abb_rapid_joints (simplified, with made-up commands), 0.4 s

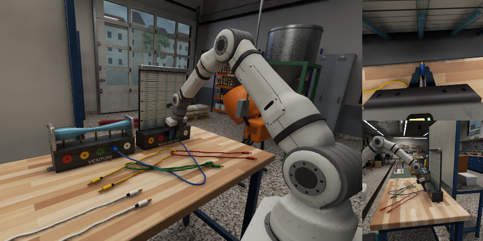R joints 25 44 87 0 30 -14, 681 -287 905, 30 -14 -94, -20 -98 9, 12. Torso joints 490. Camera 93 450 1237, 57 -78 -25, -80 -60 6
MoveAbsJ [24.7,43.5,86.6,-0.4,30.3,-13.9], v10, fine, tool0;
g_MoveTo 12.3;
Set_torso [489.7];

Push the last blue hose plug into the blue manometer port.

MoveAbsJ [24.2,46.5,81.0,-0.3,32.7,-13.6], v60, fine, tool0;
g_MoveTo 0.4;
